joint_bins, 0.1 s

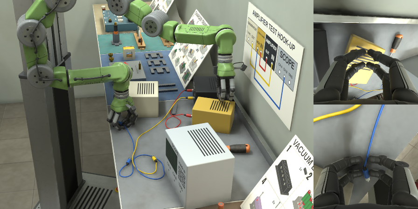R joints -28 -42 33 99 145 110 -60, 261 -100 -3, 0 0 -100, -61 -80 0, 10, tips 18 -14 130, 18 12 130, -18 14 130, -18 -13 130. L joints -11 39 14 43 161 104 -89, 666 21 126, 11 -27 -96, 36 -89 29, 2, tips 18 11 144, 18 -7 145, -18 -8 144, -18 9 144. Torso joints 795. Base. Camera 806 -1637 1014, -22 84 -49, 97 25 0

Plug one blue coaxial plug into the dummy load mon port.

128 128 128 128 128 128 128 9 128 129 128 128 127 128 128 129 128 128 127 128 128 128 128 128 128 128 128 0 128 119 122 128 140 117 128 140 118 128 116 118 128 128 128 128
